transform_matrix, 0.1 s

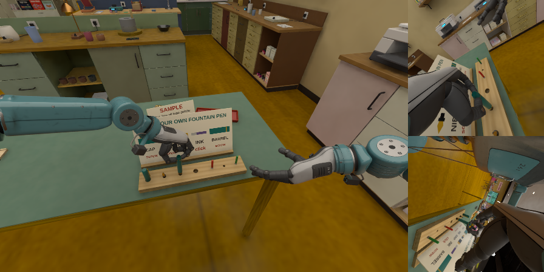R 414 -215 160, 76 48 -44, -53 85 0, 96, tips 15 -12 123, 21 104 125, 4 106 126. L 493 36 97, -11 -2 -99, -41 91 3, 4, tips 18 -33 107, 18 -59 108, 7 -45 63. Base. Head -6 43. Camera 146 -8 521, 73 -7 -68, -10 -99 0
right matrix: -0.372 -0.530 0.762 0.414 -0.236 0.848 0.475 -0.215 -0.898 -0.003 -0.441 0.160; gripper: 0.096; thumb: 0.015 -0.012 0.123; index: 0.021 0.104 0.125; middle: 0.004 0.106 0.126
left matrix: -0.903 -0.415 -0.110 0.493 -0.416 0.909 -0.017 0.036 0.107 0.030 -0.994 0.097; gripper: 0.004; thumb: 0.018 -0.033 0.107; index: 0.018 -0.059 0.108; middle: 0.007 -0.045 0.063
base: 0.000 0.000 0.000
head: -0.101 0.751

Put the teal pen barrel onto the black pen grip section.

right matrix: -0.372 -0.531 0.762 0.414 -0.236 0.848 0.475 -0.214 -0.898 -0.003 -0.441 0.160; index: 0.021 0.106 0.124
left matrix: -0.986 0.163 -0.026 0.496 0.162 0.986 0.025 0.040 0.030 0.021 -0.999 0.094; gripper: 0.000; thumb: 0.017 -0.035 0.105; index: 0.019 -0.053 0.105
